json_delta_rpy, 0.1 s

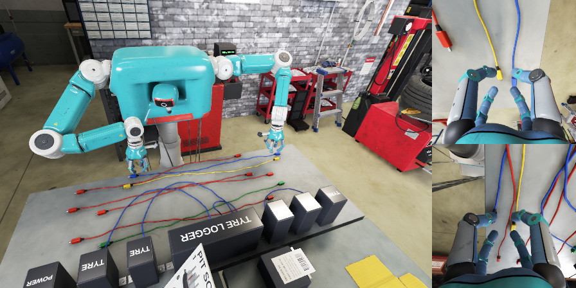R 221 -181 897, 2 -8 -100, 79 -61 6, 36, tips 0 -25 124, 25 0 123, 0 25 123, -24 0 124. L 268 513 896, 2 9 -100, -80 -60 -7, 37, tips 0 25 124, 25 0 123, 0 -25 123, -25 0 123. Base. Camera 1008 -126 1591, -74 30 -60, 34 94 6

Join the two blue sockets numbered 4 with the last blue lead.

{"right": {"position": {"x": -7.3, "y": 0.4, "z": -5.6}, "rotation": {"roll": -0.2, "pitch": 0.4, "yaw": -1.8}}, "left": {"position": {"x": -5.9, "y": 6.6, "z": -6.3}, "rotation": {"roll": -0.3, "pitch": -0.1, "yaw": 1.9}}}
